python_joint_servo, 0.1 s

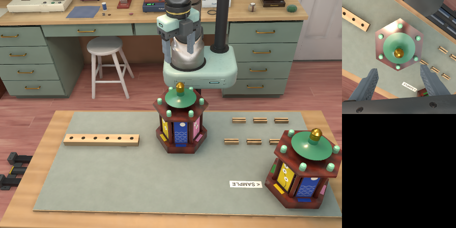R joints -4 -1 -7 104 0 77 139, 430 -22 364, 0 0 -100, -61 79 0, 71. Torso joints 519. Camera 1188 8 820, -74 -6 -67, -5 100 -4
arm.servo_j([-0.071, -0.016, -0.125, 1.809, -0.003, 1.352, 2.433])
arm.gripper.move(0.071)
torso.move(0.519)

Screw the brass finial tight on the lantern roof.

finish()
